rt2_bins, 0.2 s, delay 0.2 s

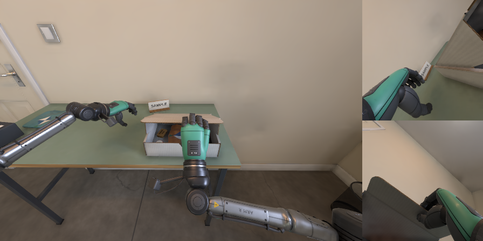R 540 -21 202, 99 -2 -10, 10 2 99, 0, tips 15 37 124, 21 52 124, 4 50 126, -13 50 122, -28 53 110. L 713 250 100, 44 -8 -89, -78 46 -43, 54, tips 15 -12 124, 21 -81 126, 4 -81 126, -13 -82 121, -28 -84 109. Base. Head 0 22. Camera 186 0 442, 83 0 -56, 0 -100 0

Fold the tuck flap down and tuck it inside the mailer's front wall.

0 128 128 128 128 128 128 255 128 128 128 128 128 128 128 128 128 128 128 128 127 128 128 140 119 122 118 139 123 111 128 128 128 128 128 128 128 128 128 128 128 128 128 128 128 128 128 128 128 128
